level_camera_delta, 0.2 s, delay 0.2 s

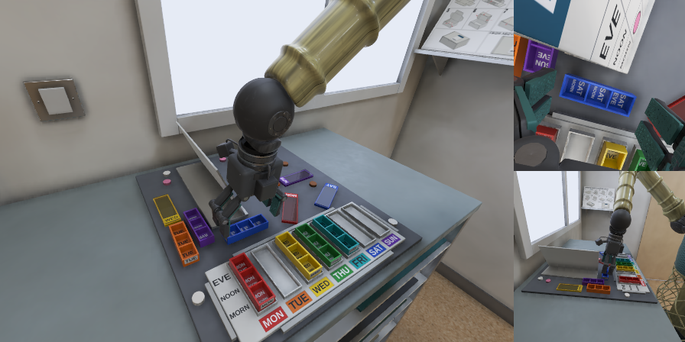R -5 340 370, -9 99 13, 84 0 54, 102. Base. Camera 398, 2 53 85, 100 -4 0

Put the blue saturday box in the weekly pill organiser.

R498502501501503500500 B500500500
